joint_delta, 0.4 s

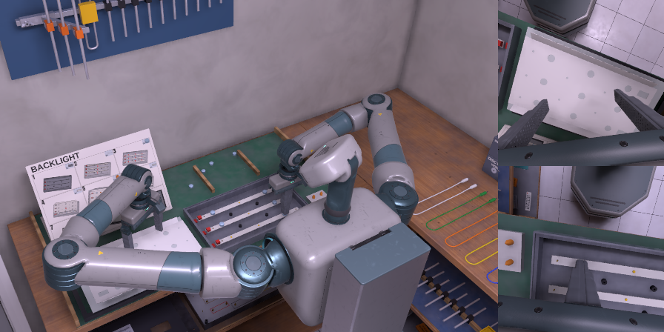R joints 96 38 -105 130 -94 78 -89, 452 -146 43, 0 0 -100, -1 100 0, 0. L joints 110 66 -107 123 -83 87 -94, 482 362 129, 0 0 -100, -50 87 0, 128. Torso joints 647. Base. Camera -652 701 1393, 65 -41 -64, -51 -86 2

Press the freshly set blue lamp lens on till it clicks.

R534488511465537507472500 L502501501501501502500500 T499 B500500500
